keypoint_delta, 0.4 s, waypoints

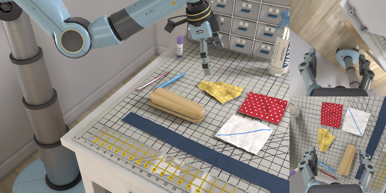R 175 480 773, 32 95 2, -32 12 -94, 104. L 78 525 1390, 0 100 0, 20 0 -98, 104. Camera 665, -3 61 79, 100 4 0

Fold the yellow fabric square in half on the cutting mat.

R519467601476508506484503503 L500500500
